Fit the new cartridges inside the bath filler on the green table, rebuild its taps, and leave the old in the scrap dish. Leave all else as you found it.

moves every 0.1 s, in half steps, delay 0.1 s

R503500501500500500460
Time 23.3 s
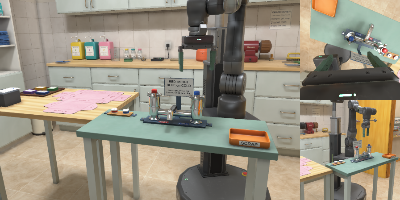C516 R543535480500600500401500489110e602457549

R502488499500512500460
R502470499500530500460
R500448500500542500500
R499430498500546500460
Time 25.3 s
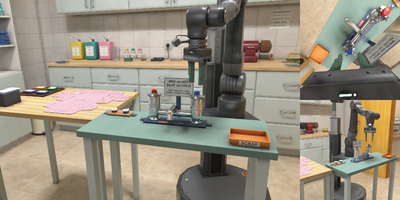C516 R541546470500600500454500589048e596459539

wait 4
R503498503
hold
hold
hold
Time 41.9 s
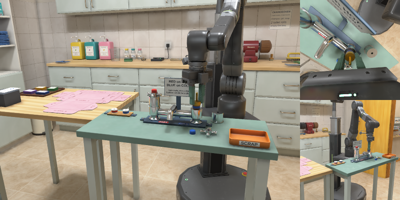C516 R542565470500600500577500564031e593460532

R504498501500378500500
R504498501499378498500
R505498502499378498500
R505498502500380500500
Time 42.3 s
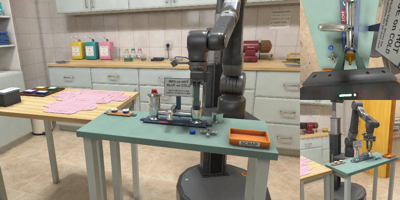C516 R542565470500600500499500600031e593460532

R505498502500380500500
R505498502500378500500
R505498502502378499500
R503498503502380499500
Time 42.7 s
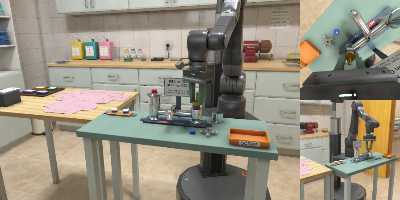C516 R542565470499600500422500562031e593460532

R503498503502380499500
R503498503500380500500
R503498503500378500500
R503498503500378500500
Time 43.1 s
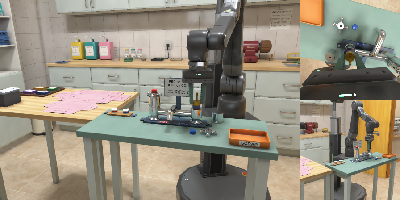C516 R542565470500600499402500479031e593460532

R503498503500380500500
R503498503500380500500
R501498504500380500500
R501498504500378500500
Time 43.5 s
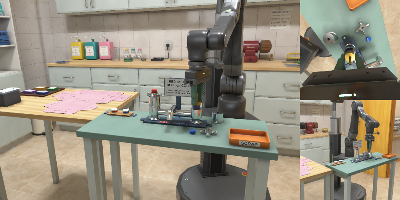C516 R542565470500600500454500411031e593460532

R501498504500378500500
R501498504500380500500
R501498502500380500500
R501498502500388500510
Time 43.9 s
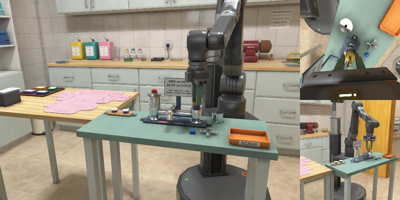C516 R542565470500600500540500408031e593460532

R503498501500428500509
R503498501500472500500
hold
hold
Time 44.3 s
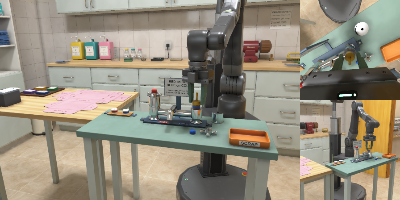C516 R542565470500600500575500434040e593460532

hold
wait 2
R501500502500548500500
R501500502500596500500
R500498500500614500500
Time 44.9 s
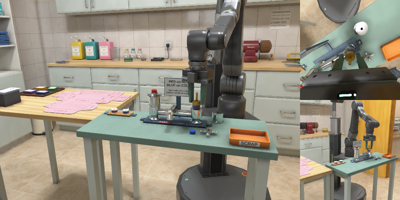C516 R542565470501600500558500418040e593460532

R500498500501616502500
R502498499501616502500
R503500501500616500500
R501500502500616500500
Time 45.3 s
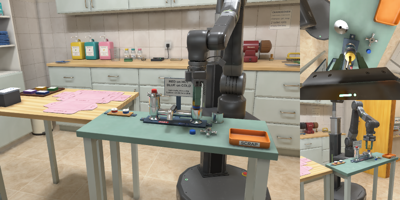C516 R542565470500600500487500401040e593460532

R501500502500618500500
R502498499500618500500
R502498499500616500500
R500498500500616500500
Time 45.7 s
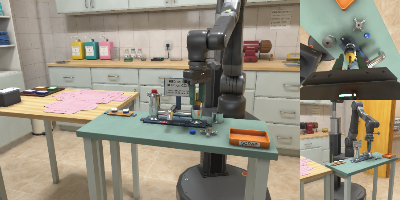C516 R542565470500600500411500454040e593460532

R501500502500616500500
R501500502500616500500
R503498501500616500500
R503498501500616500500
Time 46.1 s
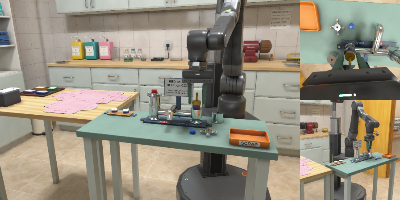C516 R542565470500600500407500537040e593460532

R501498502500616500500
R501500502500618500500
R500500500500618500500
R502500499500616500500
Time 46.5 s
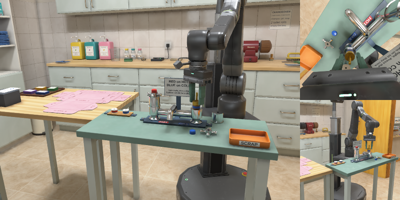C516 R542565470500600500468500595040e593460532

R503498501500616500500
R503498501500616500500
R501498502500608500479
R501500502500570500500
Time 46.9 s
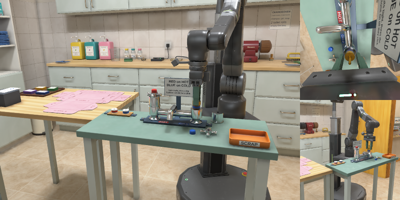C516 R542565470500600500549500587040e593460532

hold
hold
R503498501
hold
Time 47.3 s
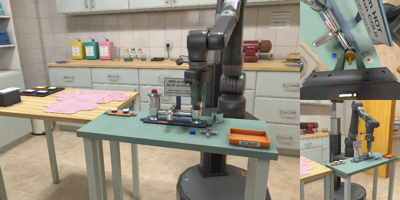C516 R542565470500600500566500575031e593460532

R503498501500492500500
R503498501500452500500
R503498501500410500500
R503498501500388500500
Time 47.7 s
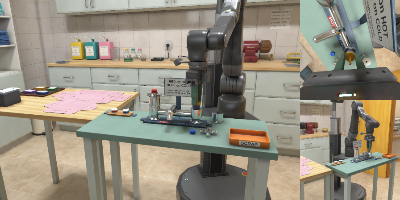C516 R542565470500600500547500588031e593460532

R503498501500384500500
R503498501500384500500
R503498501500384500500
R503498501500382500500
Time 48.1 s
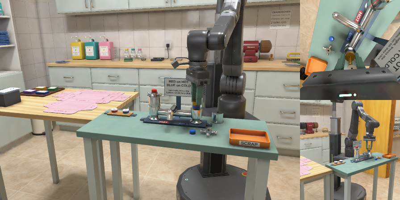C516 R542565470500600500455500590031e593460532

R503498501500382500500
R503498501500384500500
R503498501500384500500
R503498501500384500500
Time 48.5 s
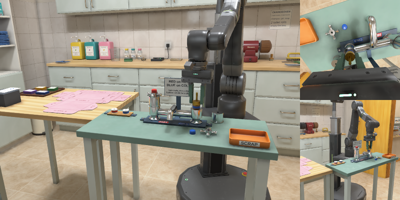C516 R542565470500600500403500525031e593460532

R503498501500384500500
R503498501500382500500
R503498501500382500500
R503498501500384500500
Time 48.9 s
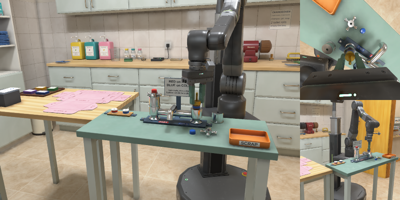C516 R542565470500600500418500443031e593460532

R501498502500384500500
R501498502500384500500
R501498502500384500500
R503498501500382500500
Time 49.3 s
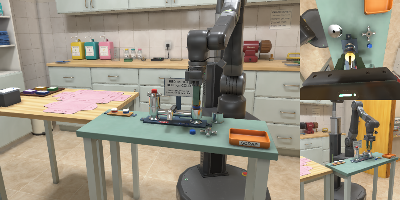C516 R542565470500600500489500401031e593460532

R503498501500382500500
R503498501500384500500
R501498502500392500510
R501498502500430500500
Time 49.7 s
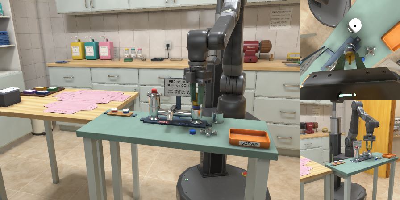C516 R542565470500600500559500420031e593460532

hold
R503498501500496500500
hold
hold
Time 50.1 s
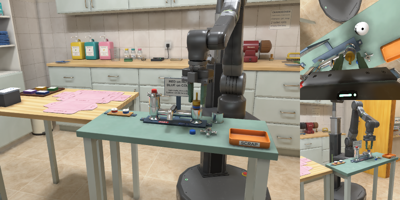C516 R542565470500600500575500434041e593460532

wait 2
R501500502500548500500
R500500500500596500500
R500498500500614500500
R503498501500616500500
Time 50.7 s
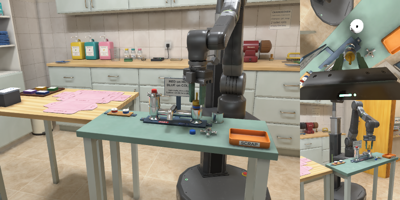C516 R542565470500600500539500408041e593460532

R503498501500616500500
R501500502500616500500
R500500500500616500500
R501500502500618500500
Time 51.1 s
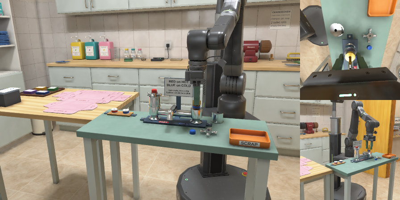C516 R542565470500600500466500406041e593460532

R503498501500618500500
R503498501500616500500
R502498499502616499500
R500500500500616500500
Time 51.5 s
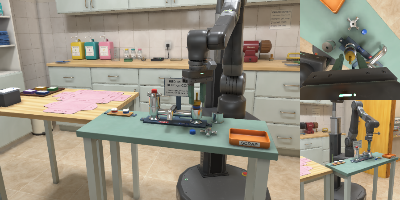C516 R542565470500600500407500464041e593460533

R501500502500616500500
R501498504500616500500
R503498501500616500500
R502500499500616500500
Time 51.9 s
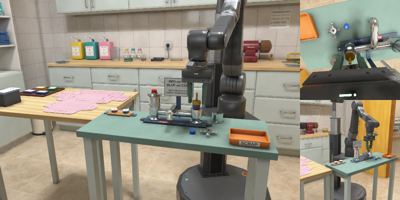C516 R542565470500600500417500556041e593460532

R500500500500618500500
R501498502500618500500
R501498502500616500500
R503498501500616500500
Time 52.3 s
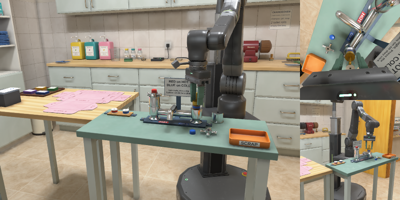C516 R542565470500600500488500599041e593460532

R503500501500616500500
R503500501500608500478
R501500502500570500500
R500498500
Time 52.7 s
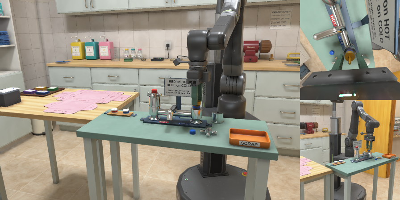C516 R542565470500600500557500582041e593460532

hold
hold
hold
R503500501500492500500
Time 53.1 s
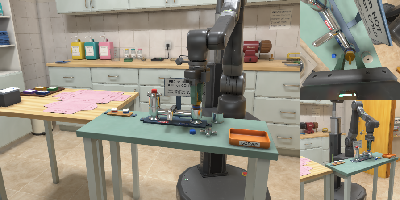C516 R542565470500600500566500575031e593460532

R503500501500452500500
R503500501500410500500
R503500501500388500500
R503500501500384500500
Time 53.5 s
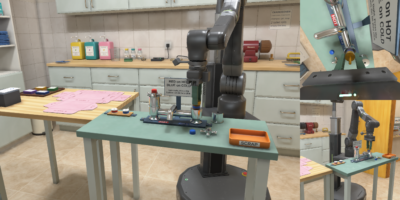C516 R542565470500600500538500593031e593460532

R503500501500384500500
R503500501500384500500
R503500501500384500500
R503500501499382498500
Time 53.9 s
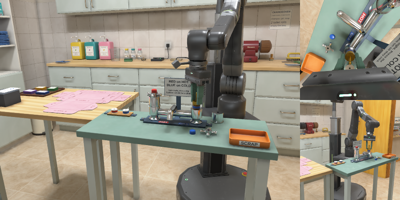C516 R542565470500600500446499584031e593460532

R503500501499382498500
R503500501500384500500
R503500501498384501500
R503500501499384498500
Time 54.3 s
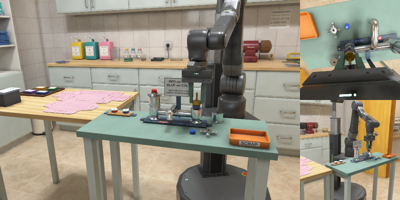C516 R542565470499600500401499514031e593460532

R503500501499384498500
R503500501500384500500
R503500501500382500500
R503500501500382500500
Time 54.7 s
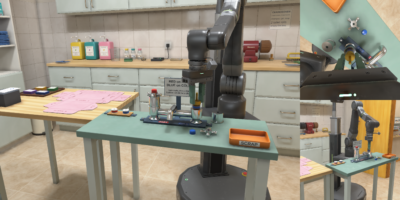C516 R542565470500600500424500435031e593460532

R503500501500384500500
R503500501500384500500
R503498501500384500500
R503498501500384500500
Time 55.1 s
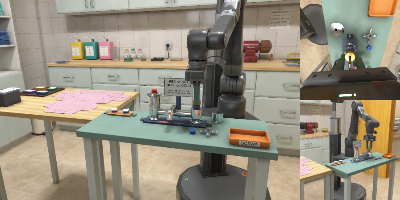C516 R542565470500600500489500401031e593460532

R503500501500382500500
R503500501500390500510
R503498501500432500500
R503498501500474500500
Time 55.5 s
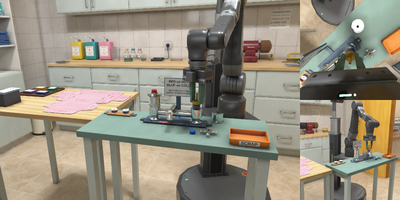C516 R542565470500600500572500430031e593460532

hold
hold
hold
hold
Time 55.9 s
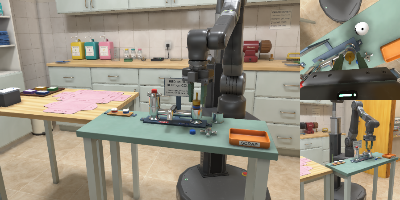C516 R542565470500600500575500434041e593460532

hold
R501500502500548500500
R501500502500596500500
R501500502500616500500
R500498500500616500500
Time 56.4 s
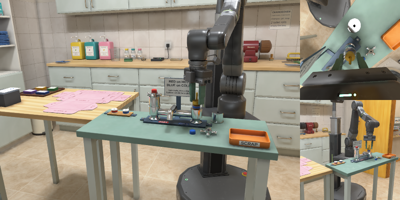C516 R542565470500600500529500404041e593460532

R502498499500616500500
R503500501500616500500
R503500501500616500500
R501498502500616500500
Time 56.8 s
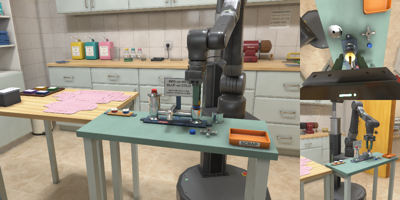C516 R542565470500600500447500415041e593460532

R500498500500616500500
R501500502500616500500
R503500501500618500500
R503498501500618500500
